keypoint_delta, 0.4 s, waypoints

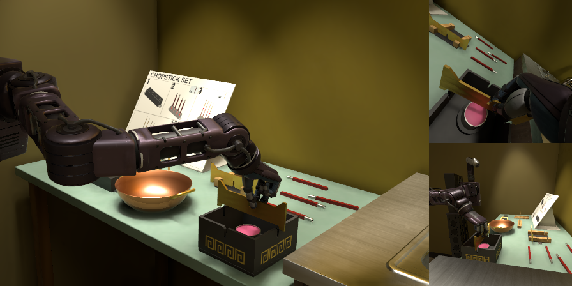R 94 388 894, -2 99 11, 79 -5 61, 0, tips 13 34 104, 21 43 105, 7 46 105, -9 36 47, -18 35 43. Base. Camera 502, 1 28 96, 100 -2 0

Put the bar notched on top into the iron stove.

R499511500501500499501500500t508529484i495484492m497485491r500500500l500500501 B500500500
